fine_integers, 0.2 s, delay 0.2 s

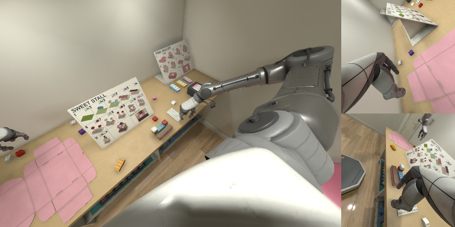R 433 -365 117, 0 -1 -100, 30 95 -1, 22, tips 14 24 134, 17 77 136, 7 47 80, -11 43 71. L 735 480 174, 26 14 -96, -45 89 1, 29, tips 13 -19 134, 16 -83 136, 7 -47 80, -11 -43 71. Base. Head -33 52. Camera 117 -41 733, 51 -33 -79, -54 -84 0
43319,-36547,11694,4814,31027,-172,2191,1420,2412,13437,1651,7720,13567,693,4726,8023,-1086,4331,7130,73543,48010,17423,-6539,27765,1102,2903,1347,-1936,13390,1596,-8259,13570,700,-4660,8018,-1074,-4301,7088,0,0,0,-5689,9125

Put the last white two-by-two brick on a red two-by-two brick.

43361,-36507,11692,4814,31035,-197,2183,1431,2365,13421,1644,7755,13560,689,4738,8045,-1085,4329,7150,73594,48081,17354,-6542,27765,1100,2887,1326,-1920,13388,1595,-8262,13568,697,-4661,8028,-1075,-4302,7008,-622,11816,-2369,-5660,9120
